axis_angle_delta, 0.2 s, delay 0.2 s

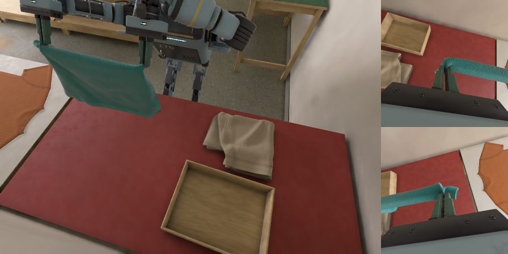R 558 -286 427, 59 0 -81, 1 -100 0, 4. L 559 73 417, 58 0 -81, 0 -100 0, 6. Base. Camera 992 348 833, -50 -15 -85, -28 96 0

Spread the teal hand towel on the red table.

right position: 0.0 -0.1 0.0; rotation: -0.38 -0.22 -0.90 0.2; gripper: 0.6
left position: 0.0 0.0 0.0; gripper: 0.6
base: 0.0 0.0 0.0
